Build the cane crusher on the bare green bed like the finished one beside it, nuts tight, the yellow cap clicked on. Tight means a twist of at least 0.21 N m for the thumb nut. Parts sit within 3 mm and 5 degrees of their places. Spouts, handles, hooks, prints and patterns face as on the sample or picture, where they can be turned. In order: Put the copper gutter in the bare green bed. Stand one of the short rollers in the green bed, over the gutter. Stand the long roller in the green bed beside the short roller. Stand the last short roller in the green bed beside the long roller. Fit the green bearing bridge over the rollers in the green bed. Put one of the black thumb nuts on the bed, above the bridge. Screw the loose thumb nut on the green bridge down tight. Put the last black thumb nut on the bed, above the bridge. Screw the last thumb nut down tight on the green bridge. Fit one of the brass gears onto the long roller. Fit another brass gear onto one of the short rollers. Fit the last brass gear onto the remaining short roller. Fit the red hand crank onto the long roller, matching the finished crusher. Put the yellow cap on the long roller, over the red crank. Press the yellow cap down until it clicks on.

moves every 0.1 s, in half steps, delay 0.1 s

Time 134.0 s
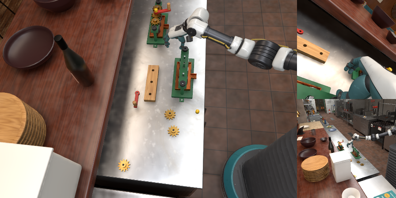C564 R512737443500600500405500531052t515519624i524587625m507587626r490540566l479539559e600696387

R530498483t497487500
R521498472t501486500
R511498469t504488500
R503496475t506492500
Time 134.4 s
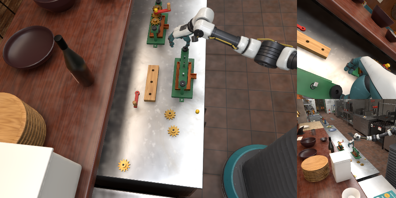C564 R517738441500600500405500531064t507507624i524587625m507587626r490540566l479539559e607702390

Rt508496501
R502496496t507500501
Rt505502501
Rt503504500
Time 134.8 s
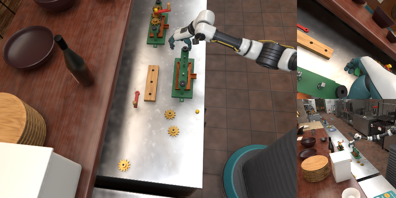C564 R517738438500600500405500530071t515501624i524587625m507587626r490540566l479539559e607702390

Rt502505500
Rt501506500
R502494500t501506500
Rt500507500
Rt500507500
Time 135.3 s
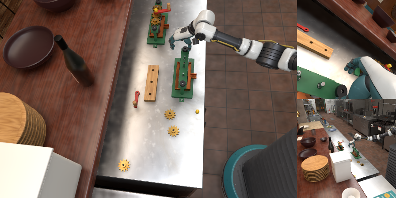C564 R517738439500600500405500531069t517503624i524587625m507587626r490540566l479539559e607702390

Rt499508500
Rt498509500
Rt498510500
R497494494t498510500
R491494487t498511500
R482494484
R472494487t500512501
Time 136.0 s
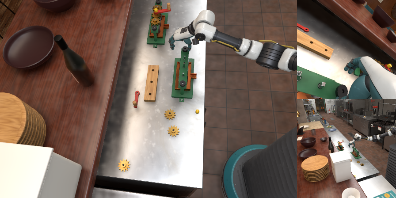C564 R517738437501600500405501531069t514503624i524587625m507587626r490540566l479539559e606702389

R467494495t501514501
R468494505t500517501
R478496518t496519500
R489496527t494512499
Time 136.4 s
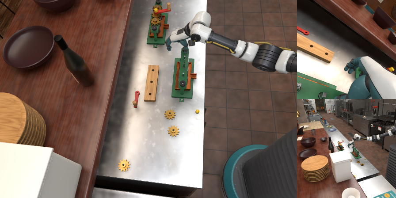C564 R511738437500600500405500531062t520510625i524587625m507587626r490540566l479539559e598697385

R505496528t493504499
R514494521t498495500
R524494516t501490500
R529494507t502491500
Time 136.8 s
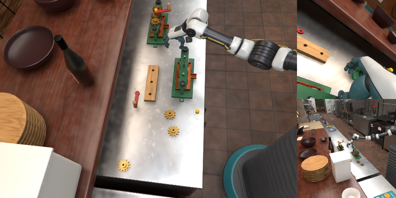C564 R511738443500600500405500531056t513516624i524587625m507587626r490540566l479539559e597693386

R532496497t502491500
R531498485t502489500
R524498475t503488500
R515498466t504488500
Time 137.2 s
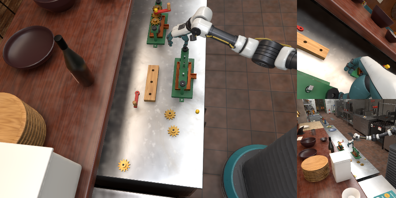C564 R516738443500600501405500530061t512511624i524587625m507587626r490540566l479539559e605700390

R504496463t506492500
R492496467t507496500
R481496476t506500501
R476498486t503503501
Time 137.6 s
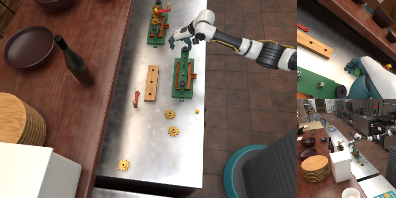C564 R516738437500600500405500530072t517500624i524587625m507587626r490540566l479539559e606702388

R476498499t501506501
R479496508t499507500
R484494516t497509500
R491496525t494510500
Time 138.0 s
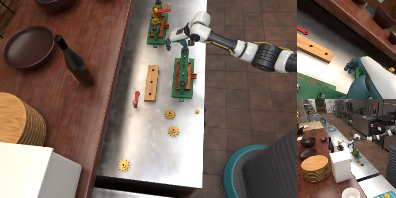C564 R511738437500600499405500531072t522500624i524587625m507587626r490540566l479539559e598697385

R503496528t492509500
R517496528t490508500
R529498525t488503500
R536498516t488498500
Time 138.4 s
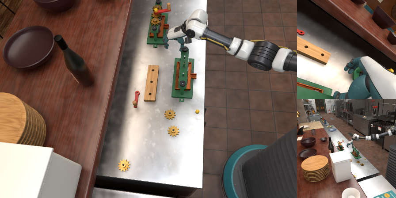C564 R510738442500600500405500531057t520515624i524587625m507587626r490540566l479539559e597693386

R536498502t490493500
R533498486t494491500
R524496475t501493500
R515496470t505496500
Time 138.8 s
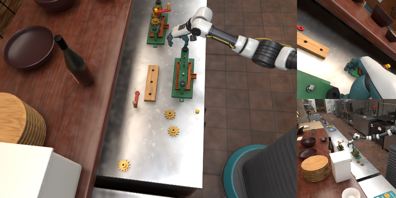C564 R516738443500600500405500531062t508510624i524587625m507587626r490540566l479539559e605700389

R503496470t507497500
R491496471t508499500
R481496474t509500501
R474494483t510504501
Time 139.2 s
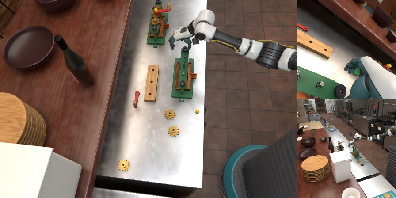C564 R517738438501600500405500530070t510502624i524587625m507587626r490540566l479539559e606702388

R469496495t509507501
R473496507t505510501
R477496509t500512501
R482492504t497513500
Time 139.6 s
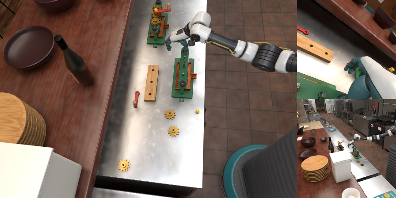C564 R511738437500600500405501531071t523501624i524587625m507587626r490540566l479539559e599698385

R494484497t494509500
R509470493t495503500
R534466494t496505500i500488500m500488500
R562478495
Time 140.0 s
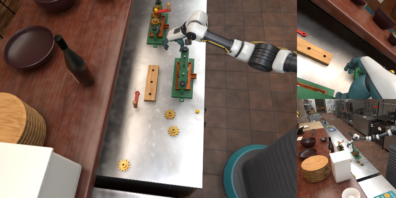C564 R510735437500600500405500531059t517513625i524586625m507586626r490540566l479539559e600698386

R572496496i500489500m500489500
R562512495t500503500i500496500
R540518494t500503500
R517518494t500504500
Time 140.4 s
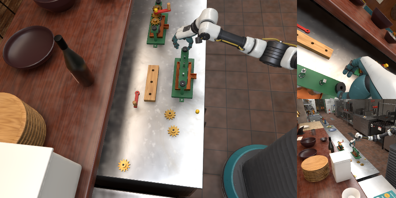C564 R522736437500600501405500531041t515517624i524574626m507573626r490540566l479539559e616705394

R504512496500482500500i500497499m500498499
R502506498500452500500i500499500m500500499
R502498500500430500500m500501500
R502494500500434500500i500501500
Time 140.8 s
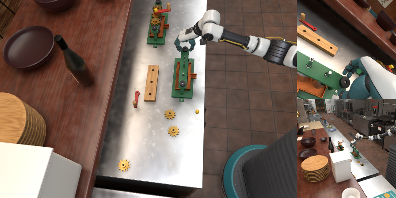C564 R523739436500600500401500511037t515520624i524572625m507572625r490540566l479539559e615701396

R502494498500444500500i500501500
R504496496500452500500
R504496498500454500500
R504496496500466500500
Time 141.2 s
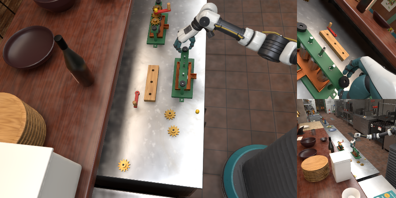C564 R523738437500600500404500473038t515521624i524573625m507573625r490540566l479539559e604692394

R503494492500482500500
hold
Rt500503500i500498500m500497500
Rt500505500i500495500m500495500
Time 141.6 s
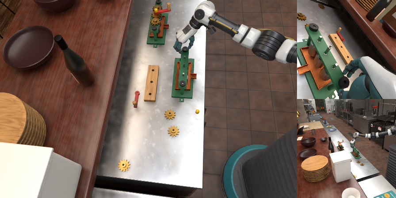C564 R523738437500600500408500462038t515521624i524573625m507573625r490540566l479539559e601688392

Rt500505500i500495500m500495500
Rt500505500i500495500m500495500
Rt500504500i500495500m500495500
Rt500499500i500495500m500495500
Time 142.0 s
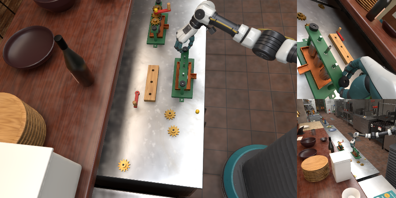C564 R523738437500600500407500462027t515526625i524567625m507567625r490540566l479539559e601688392

Ri500497500m500495500
Rt500510498i499496499m499496499
Rt502525493i498491497m499491496r500500498l500501498
Rt503533488i498486495m499487494r500500497l501500497
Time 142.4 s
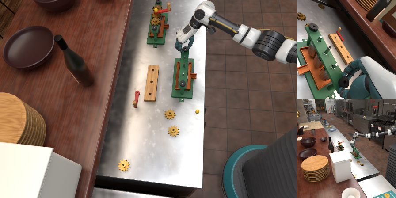C564 R523738437501600500407500462022t515527625i524564625m506564626r490540565l479539559e601688392

Rm500487494r500500497l501501497
Rt503531488i498485495m500486493r500500497l501501498
Rr500500497l501500498
Rr500500497l500500498
hold
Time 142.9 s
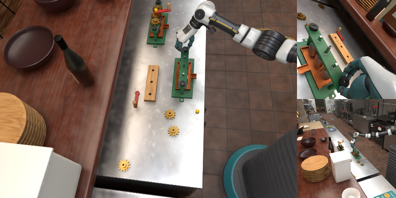C564 R523738437500600500407500462021t516528624i524564625m507564625r490540561l479540555e601688392

Rr500501497l500500498
hold
Rr500501498l500501498
R505494491
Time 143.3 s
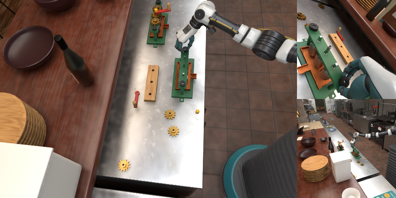C564 R523738437500600500407500462021t516528624i524564625m507564625r490541558l479540552e601688392

Rr499501499
Rt503533486i497484494m499484493l500501499
Rt503535485i497483494m499483492r500501499
Rr500501499
Rr500501499
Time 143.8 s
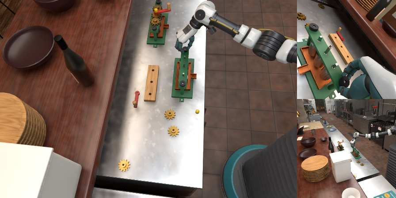C564 R523738437500600500407500462021t515528624i524563625m507564625r490542556l478542551e602689393

R505494493500506500500
R506494495500524500500
R506494495500540502500
R505494493500548502500
R505494493500550500500
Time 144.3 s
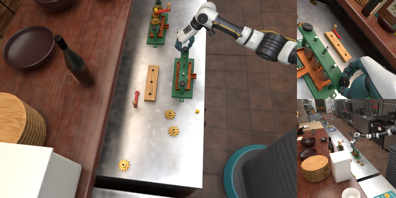C564 R523738436500600500402500480020t512528624i524563625m507564625r490543556l478542551e611698395

R504494496500558500500t509532487i497486495m498483492
R504494498500572500500t512534485i497485494m498481491
R504494498500580500500
R504494498502562502500t513534485r500501500
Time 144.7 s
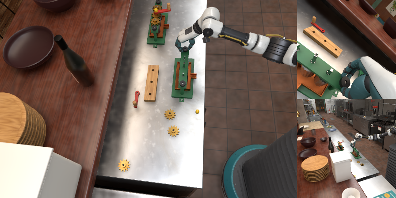C564 R523738436500600500402500522019t509530624i525562625m507565625r490543556l478542551e617705395

R504494496502532500500t514534486i496484494m498480491
hold
hold
R504494500500544500500t516534485m500481491
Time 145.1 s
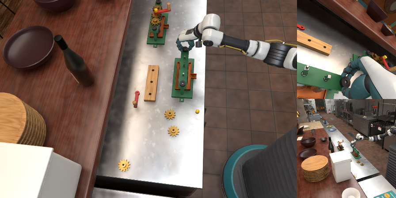C564 R523738436500600500409500541019t509530623i525562625m505565625r490543556l478542551e617707393

R504494500500588500500
R504494498500616500500
R504494498500616498500t517534485i496483493
R503494494502582498500
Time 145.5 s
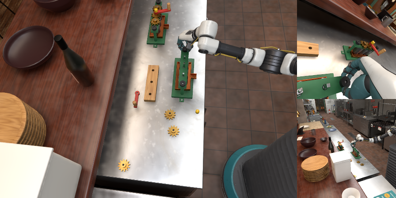C564 R523738436499600500445500584018t507531623i525563625m506564625r490543556l478542551e607711382

R503494494502538498500t521533485i496483493
Rt524533485m499481491
hold
hold
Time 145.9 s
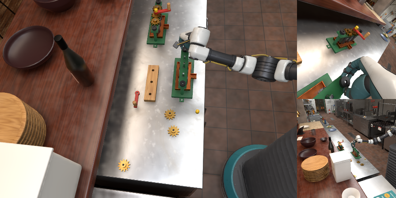C564 R523739436499600500468499595017t505532623i525562625m505564625r490543556l478542551e603710379

hold
Rt514519495i497490497m501489496
Rt500501500i499498500m501501501
Rt498497500i499500500m501504501
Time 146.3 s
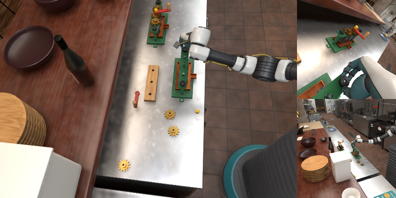C564 R524738436500600501468499595017t507532623i525564625m505563625r490543556l478542551e603710378

R500494496t499495500i500502500m500505500
Rt502489500i500507499m500510499r500499502l500499501
Rt506489501i499510499m501510499r500498503l500499504
Rt507493501i499506500m501506500r500497505l500499503
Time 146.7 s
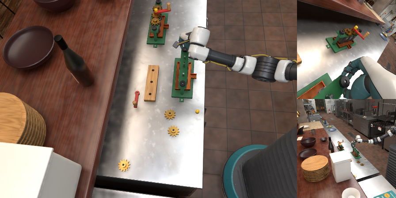C564 R523738436500600500469500595032t507524623i525569625m505572625r490543557l478541552e602709378

Rt506498501m501500500r500498506l501499505
Rl500500503
Rt502501500r500500504l500500503
Rt502501500
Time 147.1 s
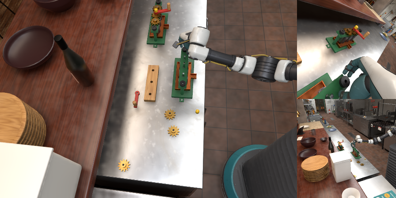C564 R523738436500600500469500595039t513520624i524573625m506574625r490540563l478540557e602709378

Rr500500502
Rl501500501
hold
hold
Rl500499501
R502496500
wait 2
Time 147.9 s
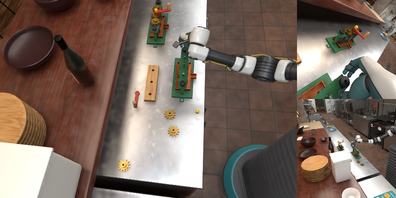C564 R523738436500600500469500595038t515520624i524573625m506574625r490540566l478539559e602709378

hold
R502486498
R502474498
R501450494
R501432486502496502500
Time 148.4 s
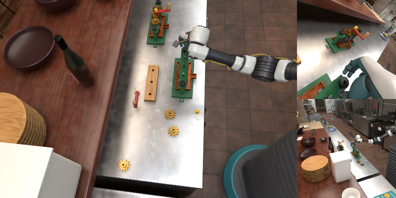C564 R523736436500600500469500595038t515520624i524573625m506574625r490540566l478539559e601708379

R494422460509490505500t500505500i499498500m500498500r500500499
R485426433515482508500t500500501i499500500m501500500r500501500
R478448408519474510500t500505500i499497500m500498500r500500499
R475472396521470512500t500498500i501500500m500499500r500500501
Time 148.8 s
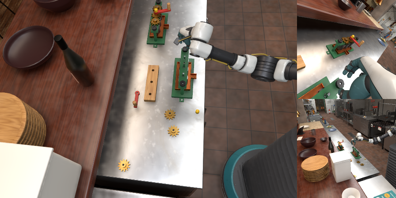C564 R520722428496600507461492592036t515522625i523573625m506573625r490540566l478539559e601711375

R472488388519468512500
R472492386517468510500i500501500
R470492387515466506500t500499500m500501500
R470494387510466503500
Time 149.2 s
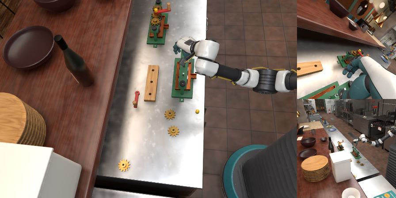C564 R514719407486597518443477579036t515521625i524572625m506572625r490540566l478539559e602720362

R468496385502466498500
R468500387495466492500
R466502389491466487500
R468506393488468483500
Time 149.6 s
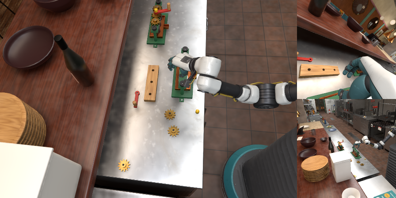C564 R507719384484598516426478563037t515521625i523572625m506573625r490540566l478539559e598721348

R469518395486470481500
R470538403486470481500
R475564418486474483500
R481586438489480487500
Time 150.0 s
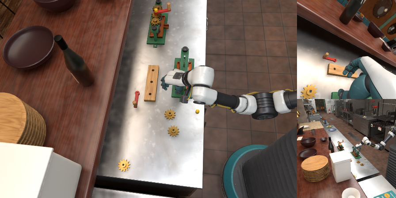C564 R501725364495600505412493547037t515521625i523572625m506573625r490540566l478539559e593718338

R492602463493488493500
R498606480498494496500
R501596492
R502580496
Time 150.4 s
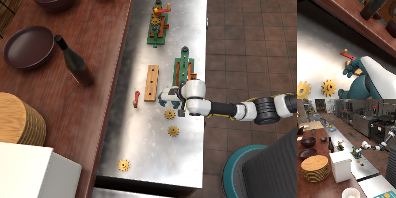C564 R499746357500600500409500541037t515521625i523572625m506573625r490540566l478539559e597722336

R502554498
R502532498
R502512500
hold
